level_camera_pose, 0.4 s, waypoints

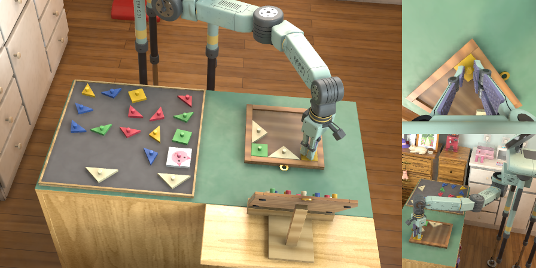R 364 1242 1047, 0 100 0, -71 0 -71, 19. Base. Camera 2022, 2 75 66, 100 -3 0
R591810512500600500429500429019 B500500500

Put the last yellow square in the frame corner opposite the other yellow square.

R590805512500600500429500429024
